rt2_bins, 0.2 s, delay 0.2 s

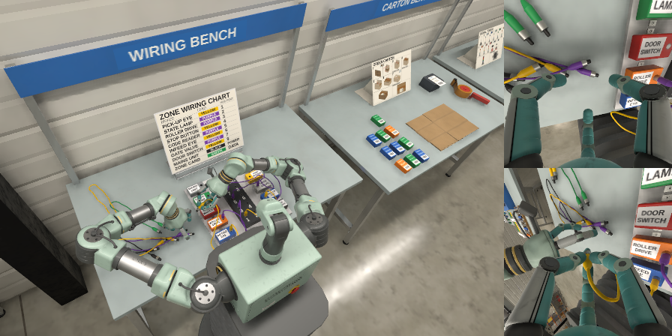R 426 34 185, -1 68 -73, -59 -59 -54, 8, tips 0 -12 146, 9 5 147, -12 7 146. L 416 134 92, -1 -22 -98, 47 -86 19, 73, tips 0 44 147, 39 -22 146, -39 -22 146. Base. Camera -242 334 1332, 49 -40 -77, -54 -84 9

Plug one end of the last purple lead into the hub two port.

0 132 102 127 101 157 69 255 128 128 128 128 128 128 128 128 128 129 127 126 131 128 124 123 128 128 128 128 128 128 128 128 128 128 128 128
